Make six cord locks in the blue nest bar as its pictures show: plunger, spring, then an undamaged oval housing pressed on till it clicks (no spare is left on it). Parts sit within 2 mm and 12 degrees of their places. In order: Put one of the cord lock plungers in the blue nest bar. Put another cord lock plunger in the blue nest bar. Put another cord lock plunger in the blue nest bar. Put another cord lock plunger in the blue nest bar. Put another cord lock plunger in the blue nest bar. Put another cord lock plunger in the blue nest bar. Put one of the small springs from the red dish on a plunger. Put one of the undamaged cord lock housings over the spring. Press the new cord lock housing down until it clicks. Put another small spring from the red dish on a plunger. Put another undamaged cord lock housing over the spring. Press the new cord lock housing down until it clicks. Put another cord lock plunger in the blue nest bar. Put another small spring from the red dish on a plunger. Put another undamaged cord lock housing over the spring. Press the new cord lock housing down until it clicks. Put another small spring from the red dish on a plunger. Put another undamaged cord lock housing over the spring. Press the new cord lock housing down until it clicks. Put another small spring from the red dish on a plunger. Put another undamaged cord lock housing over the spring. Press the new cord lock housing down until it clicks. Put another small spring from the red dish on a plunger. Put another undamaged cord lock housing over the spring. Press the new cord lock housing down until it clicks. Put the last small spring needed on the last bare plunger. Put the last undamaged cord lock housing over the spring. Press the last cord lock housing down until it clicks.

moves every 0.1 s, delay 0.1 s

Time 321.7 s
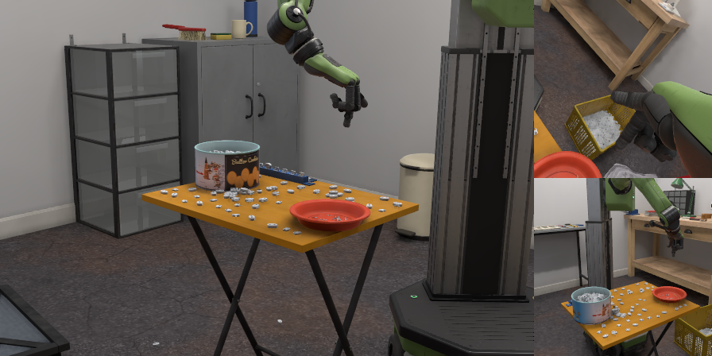C513 R538554598504600499593496464000t552587591i515559627m506544579r490540567e532455649

Rt475460491i498492498m500500497 B500500515
Rt476460491 B500500533
Rt487455483 B500500544
R502499498t494467494 B500500543
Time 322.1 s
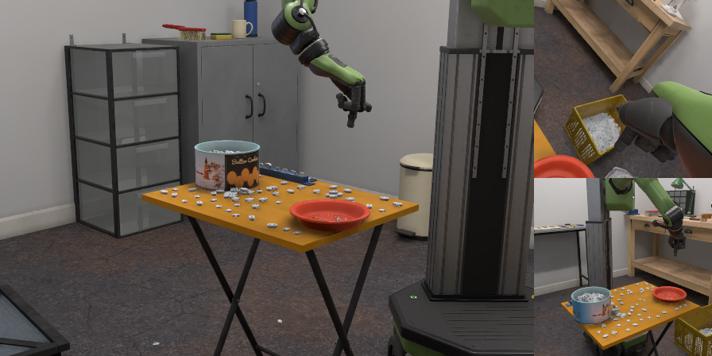C513 R542554593505600499595495468000t532578586i516553626m506543575r490540566e534455644

Ri496500499 B500500530
R500500501t497496499i498497499
R498500502t497498500
Rt497499500i499497499
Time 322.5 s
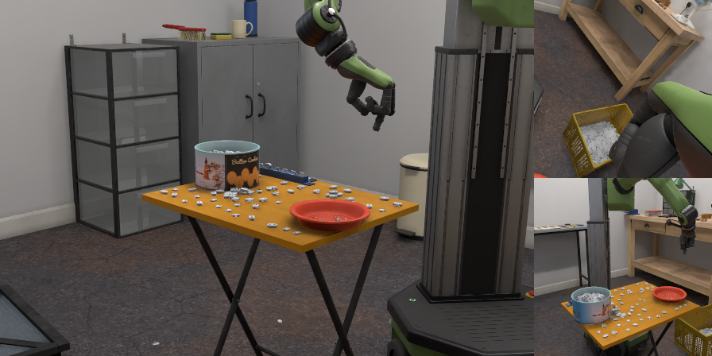C513 R552554583504600500597496477000t526545580i517551625m506544575r490540566e539455633

R500500500i499498499
Rt498500500
Ri499500500
Ri499499500
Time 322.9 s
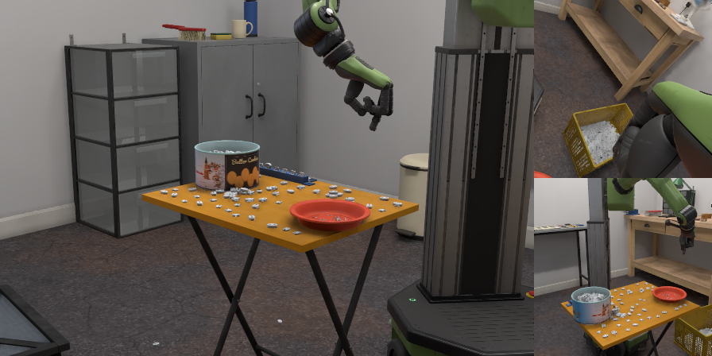C513 R552554583504600499597496476000t523544580i517548624m506544575r490540566e539455633

Rt499500500i499500500
hold
Ri500499500
Ri500501500
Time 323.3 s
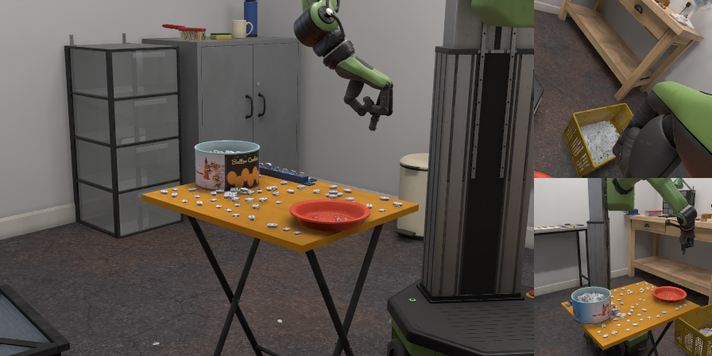C513 R552554584504600499597496476000t522544580i517547624m506544575r490540566e539455633

R499505502500505500500i500501500
R497512504501512500500
R495520506501520501500
R493525508501526501500
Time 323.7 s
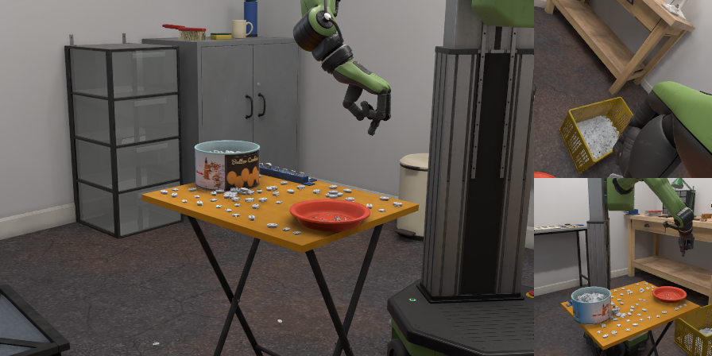C513 R551557585504600500594496465000t522544580i517548624m506544575r490540566e537456636

R492527509501529501500
R492527510502529501500
R493526510502529501500
R493524510501529501500
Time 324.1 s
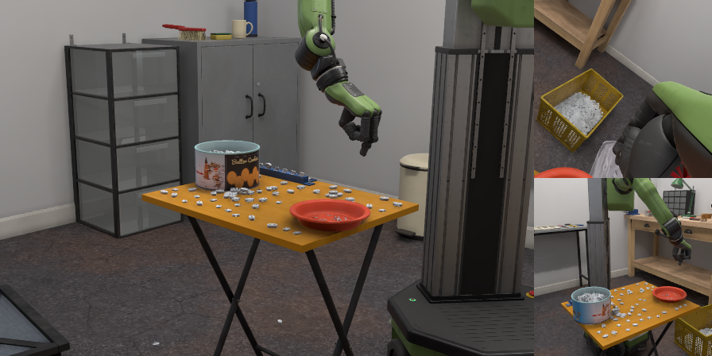C513 R547569589503600501571499430000t522544580i517548624m506544575r490540566e532463646

R492523511501529501500
R492522513501529501500
R492521514501529501500
R492519515501529501500
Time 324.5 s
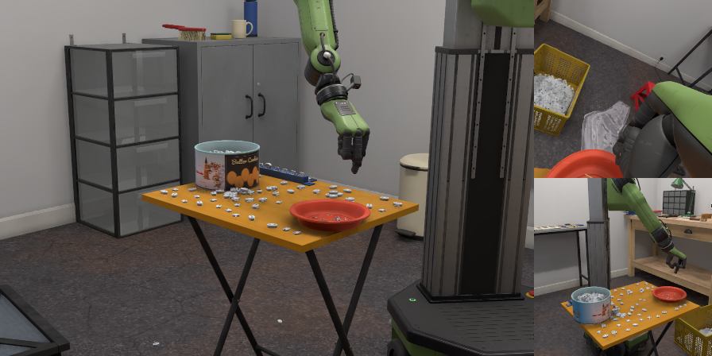C513 R544578594503600502535501406000t522544580i517548624m506544575r490540566e530471657

R492517516501529501500
R492516517500529502500
R491514519500529502500
R491512520500529501500
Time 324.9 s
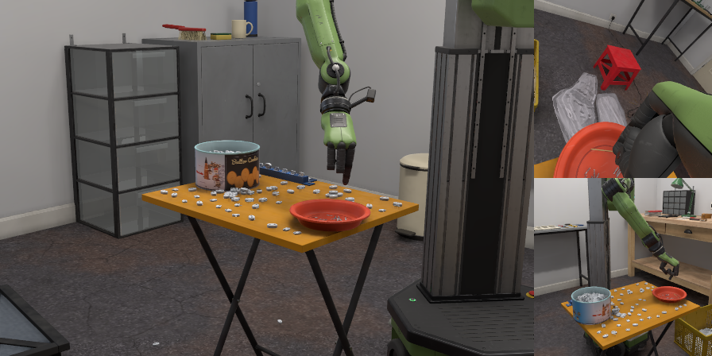C513 R541586601502600501492501400000t522544580i517548624m506544575r490540566e529479667

R491511521500529501500
R491510522500528502500
R493507520500523502500
R495504515500517501500
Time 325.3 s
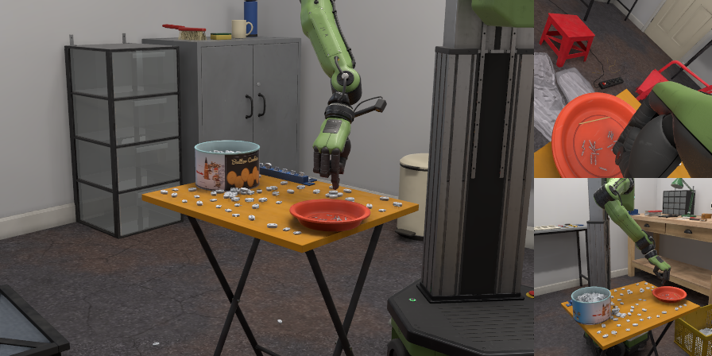C513 R537590610501600500453501412000t522544580i517548624m506544575r490540566e530486677

R498502508500509501500
hold
R500500500500501500500
hold
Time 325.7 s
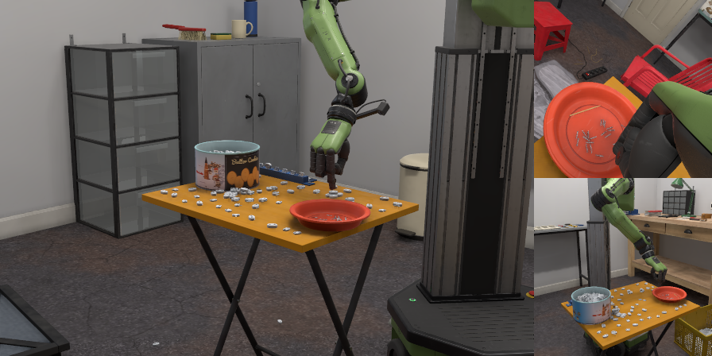C513 R536591613500600500443500418000t522544580i517548624m506544575r490540566e531489681

R500500500500500500500
hold
R500503500e500502499
R500508500e500507499
R500511500e500511499
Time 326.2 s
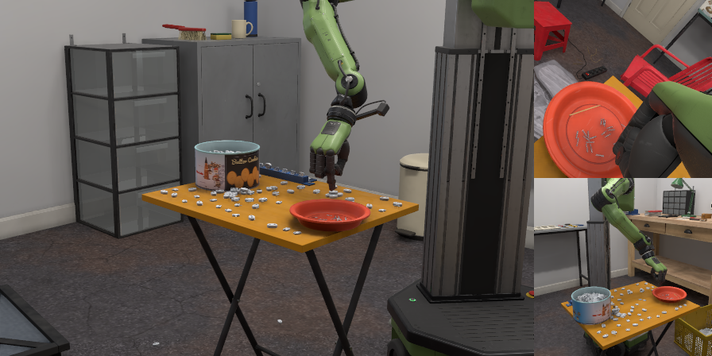C513 R536592613500600500442500418000t522544580i517548624m506544575r490540566e531490681

R500508500e500508499
R501503500e500503499
R501500500
hold
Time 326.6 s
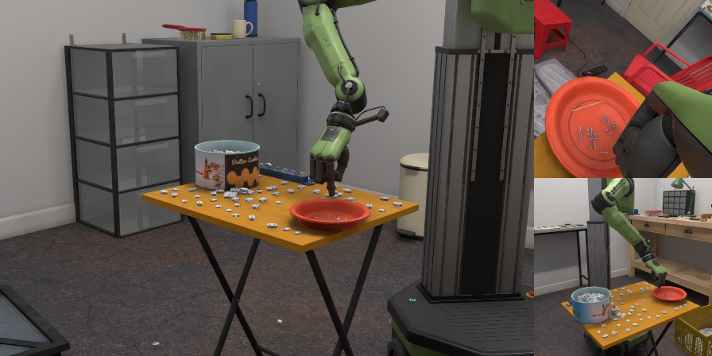C513 R536595613500600500442500418000t522544580i517548624m506544575r490540566e531493681

hold
R500502500e500502500
R500509500e500509500
R500517500e500517500
R500522500e500523501
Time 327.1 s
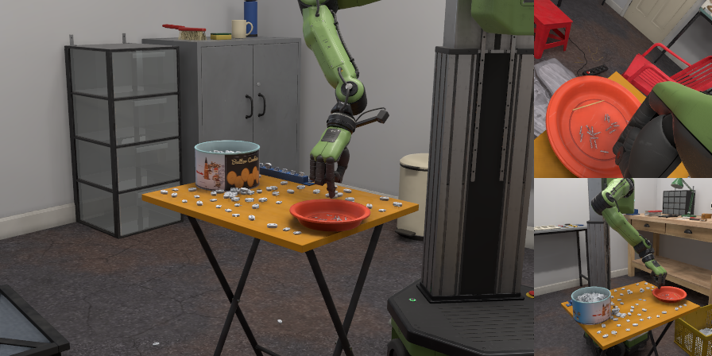C513 R536597613500600500442500418000t522544580i517548624m506544575r490540566e531495681

R500521499e499520498
R500515499e499514498
Re499506499
hold
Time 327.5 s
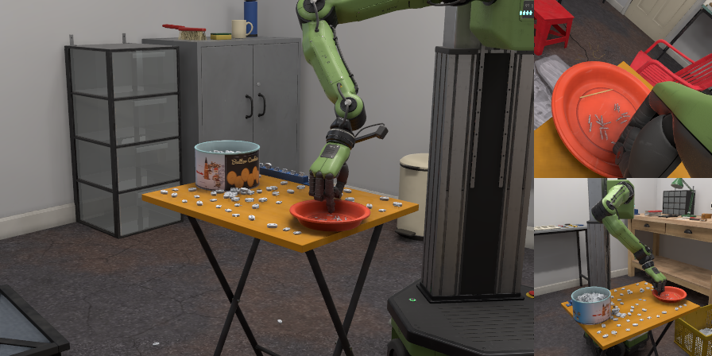C513 R536605613500600500442500418000t522544580i517548624m506544575r490540566e531503681

hold
hold
Ri499503501
R500501501
R500502501
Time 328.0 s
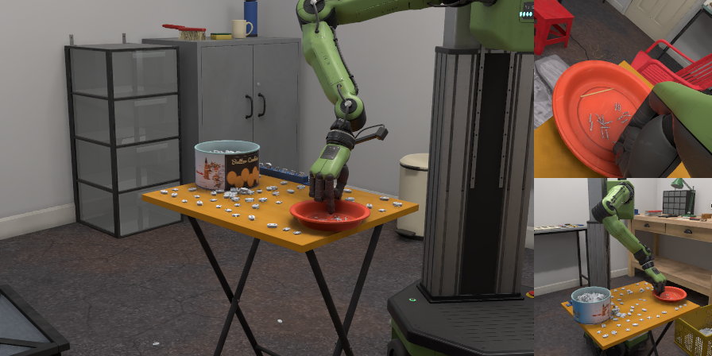C513 R536605613500600500442500418000t522544580i517548624m506544575r490540566e531503681

R500502501
Ri500502501
hold
Ri500501500
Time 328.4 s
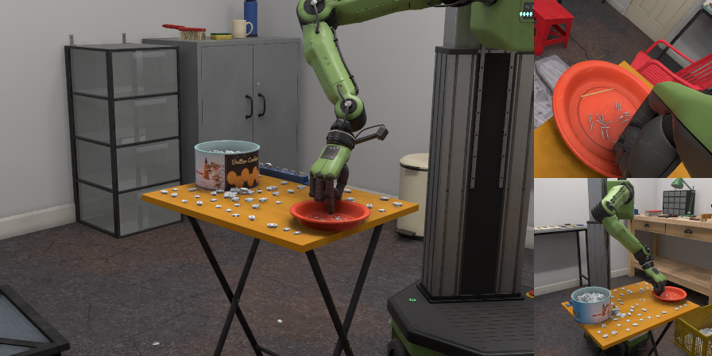C513 R536605613500600500442500418000t522544580i517548625m506544575r490540566e531504681

Ri500499499
R500502502i500498499
R500502502501499500500i499502501
hold
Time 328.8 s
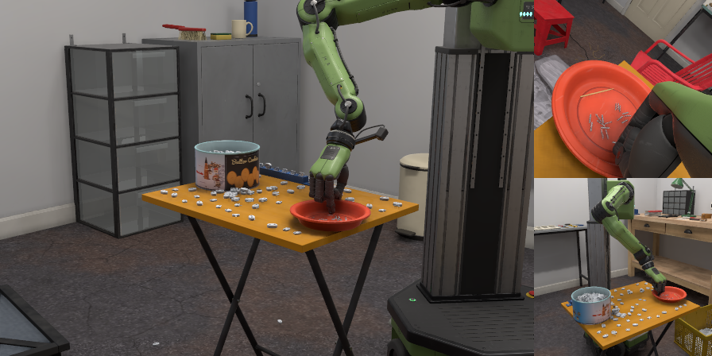C513 R536605613500600500442500418000t522544580i517547624m506544575r490540566e531504681

Ri500501500
Ri500500499
Ri500499500
hold
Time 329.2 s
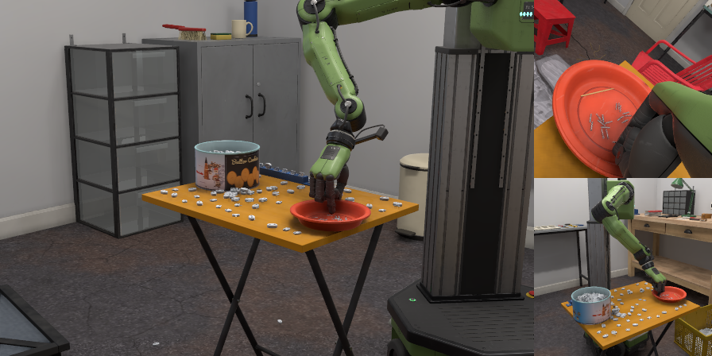C513 R536605613500600500443500418000t522544580i518546623m506544575r490540566e531503681

R500501502i500501501
R500501502500501500500i500500499
R500500502i500502500
R500500501500501500500
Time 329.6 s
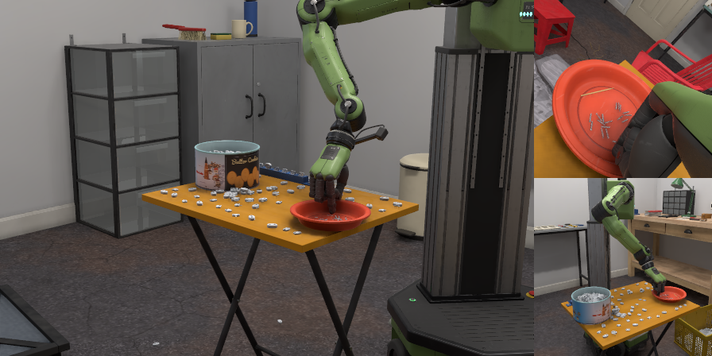C513 R536605613500600500443500418000t522544580i518545623m506544575r490540566e531503681

Ri499504502
Ri499504502
Ri499501500
Ri500498499
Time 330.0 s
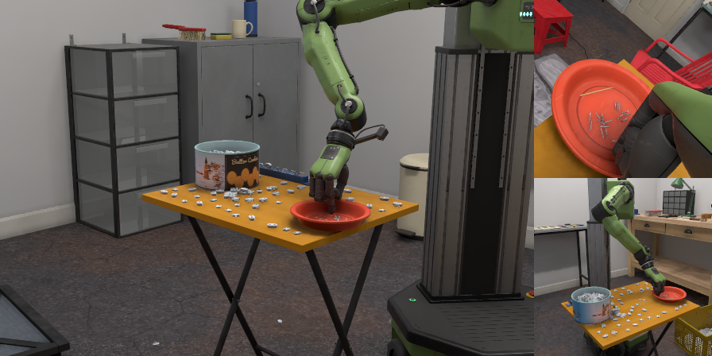C513 R536605613500600500442500419000t522544580i517547624m506544575r490540566e531503681

R499500499
R497498496500499500500i500499500
R496497494500498500500i500499500
R496498493499497500500i500502501
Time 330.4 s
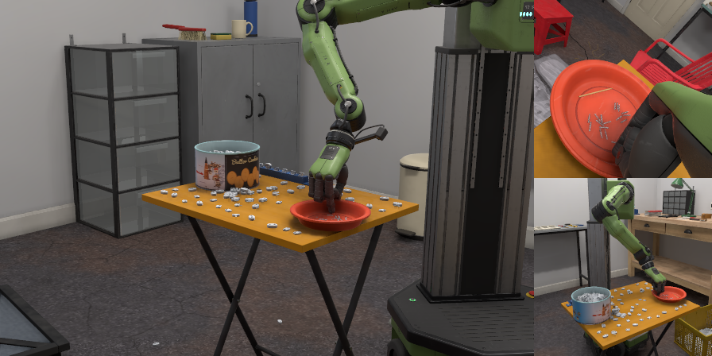C513 R535605613500600500442500418000t522544580i518545623m506544575r490540566e531503680

R496499493499497500500
R495500494499497500500
R497500495
hold
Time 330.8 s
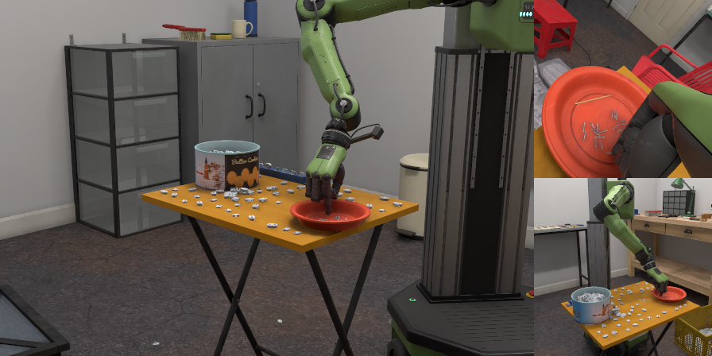C513 R533604610500600499446499416000t522544580i518547624m506544575r490540566e530502679

hold
R500500500
hold
R500498500
R500492500e500492500
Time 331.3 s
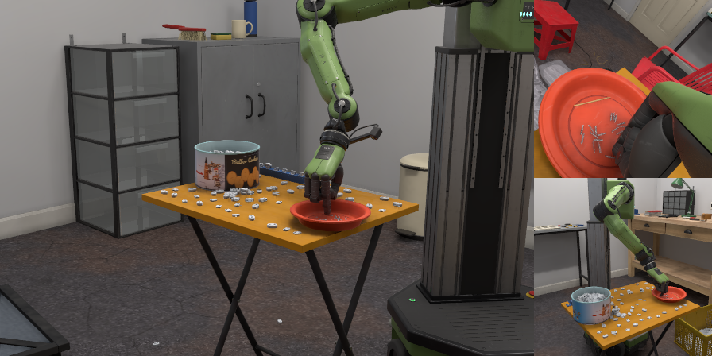C513 R533604609500600498446499416000t522544580i518547624m506544575r490540566e531502679

R500484500e500484501
R500478500e500478499
R500478501e500479500
R500484500e501486504
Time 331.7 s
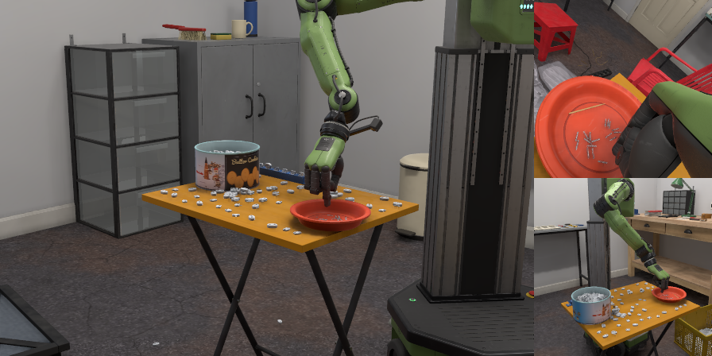C513 R533598609500600499446499416000t522544580i518547624m506544575r490540566e530496678

R500493500e501495503
Re500500501
hold
hold
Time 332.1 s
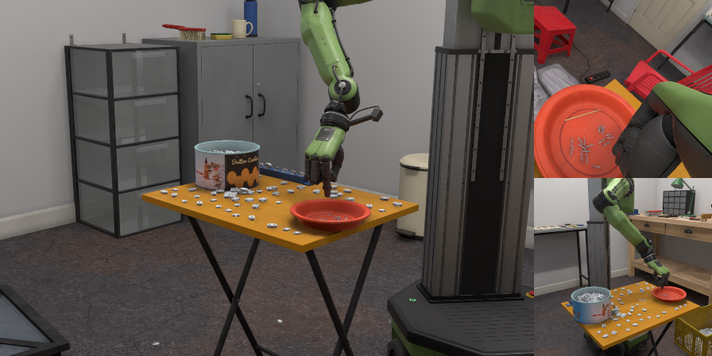C513 R533594609500600498446499416000t522544580i518547624m506544575r490540566e531492679

hold
R500499500
R500494500e500495501
R500488500e501489502
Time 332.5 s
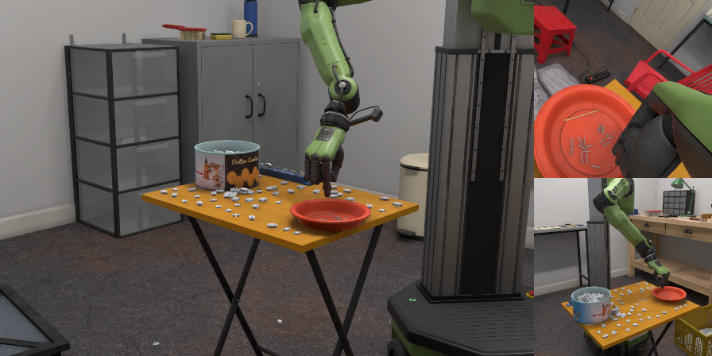C513 R533594609500600499446499416000t522544580i518547624m506544575r490540566e530492679

R501484500e501486502
R501487501e500488501
hold
hold
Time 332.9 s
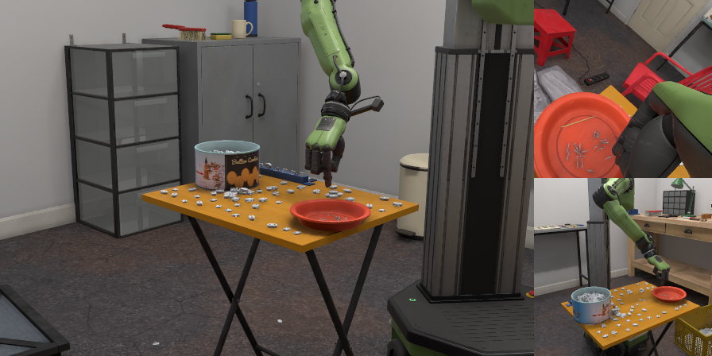C513 R533589609500600498446499416000t522544580i518547624m506544575r490540566e530487679

hold
hold
hold
R506504507501501500500
R511508514502502500500
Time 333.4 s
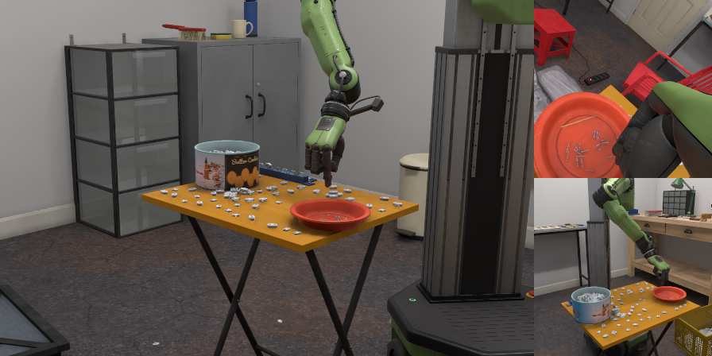C513 R533589609500600498446499416000t522544580i518547624m506544575r490540566e530486679

R509506511501502500500
R504502504
hold
hold
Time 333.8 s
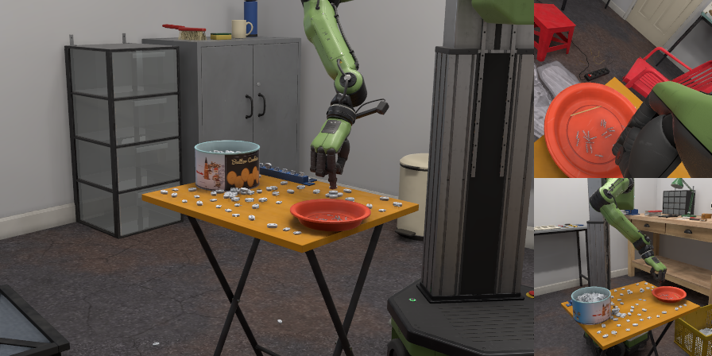C513 R536591613500600500444500417000t522544580i518547624m506544575r490540566e532490683

hold
hold
R500502500
R500507500e500508500
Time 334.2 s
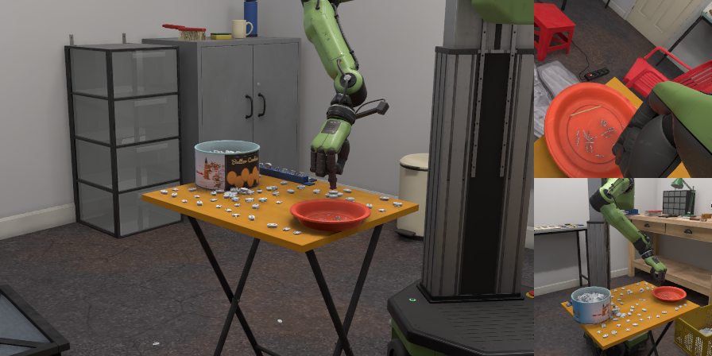C513 R536591613500600500444500417000t522544580i518547624m506544575r490540566e532490683

R500511500e499510498
R500509499e499509498
Re500504499
hold
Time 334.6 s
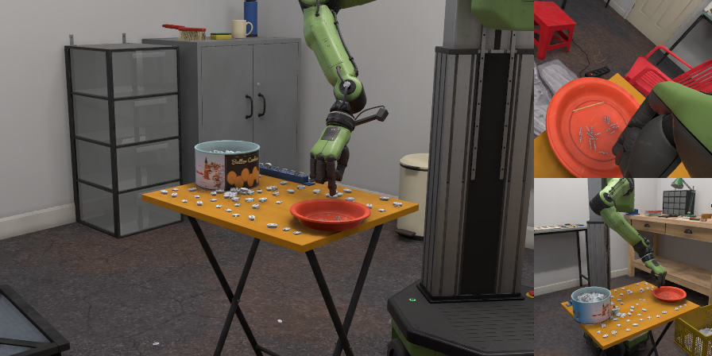C513 R536595613500600500444500417000t522544580i518547624m506544575r490540566e532494683

hold
hold
hold
R500502500e500502500
R500508500e500508500
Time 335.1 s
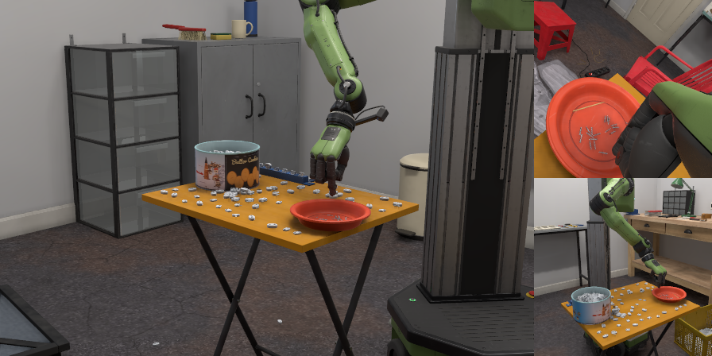C513 R536595613500600500444500417000t522544580i518547624m506544575r490540566e532494683

R500515500e500516500
R500521500e501523502
R500522500e501523501
R501517500e499516497
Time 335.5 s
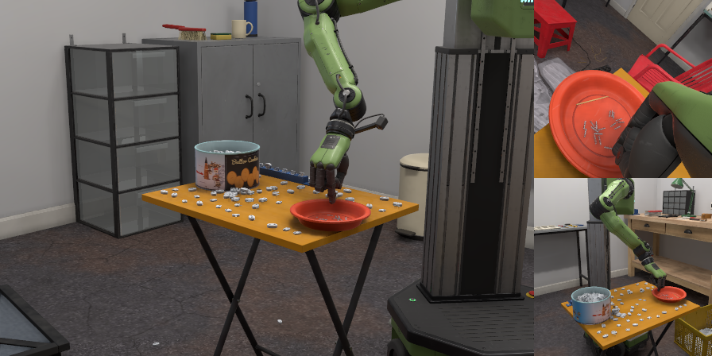C513 R536601613500600500444500417000t522544580i518547624m506544575r490540566e532500684

R501509500e498507496
hold
Ri499502501
hold
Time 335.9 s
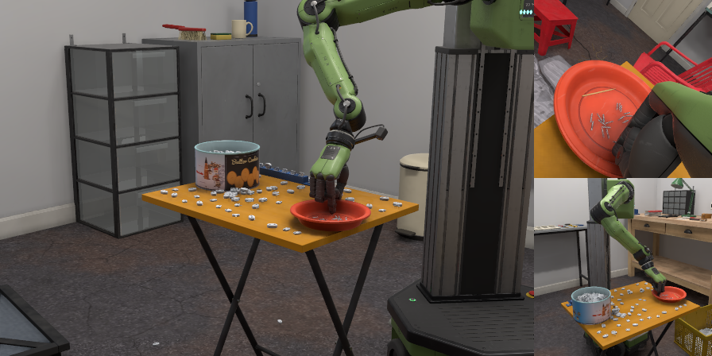C513 R536605613500600500444500417000t522544580i518546624m506544575r490540566e532504683

hold
hold
R497499498
R496499496499499501500i499503501
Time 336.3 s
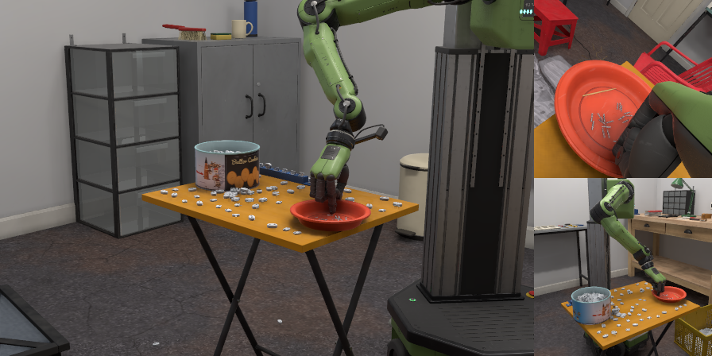C513 R536605613500600500444500417000t522544580i517546624m506544575r490540566e532504683

R496499494499498501500i500502501
R496499494499498500500i500501500
R496499494499497500500
R496500494499497500500
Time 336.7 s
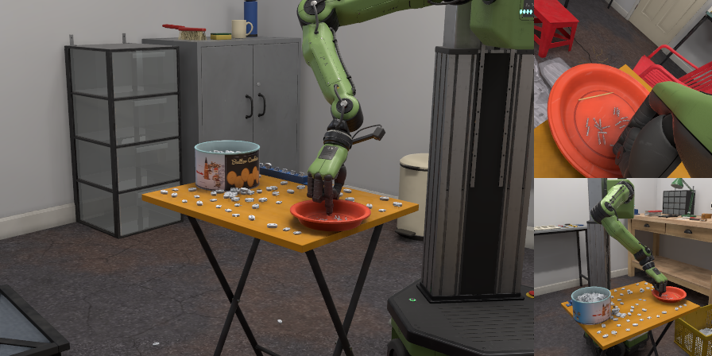C513 R534605611500600499446499416000t522544580i517548625m506544575r490540566e532504682

hold
R499500499
hold
hold
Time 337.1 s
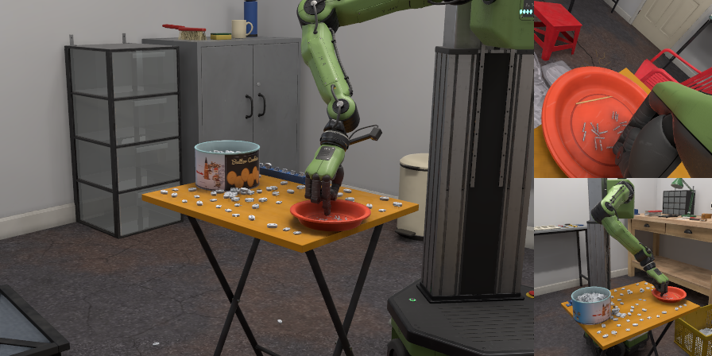C513 R533605610500600498448498414000t522544580i517548624m506544575r490540566e532504682

hold
R500495500e501496501
R500487500e501488501
R501479500e500480500
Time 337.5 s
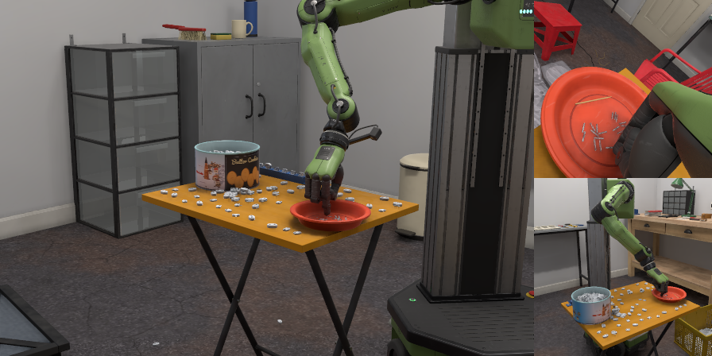C513 R533604610500600498448498414000t522544580i517548624m506544575r490540566e532504682

R501478500e500479501
R500482501e501483502
R500490501e501491502
hold
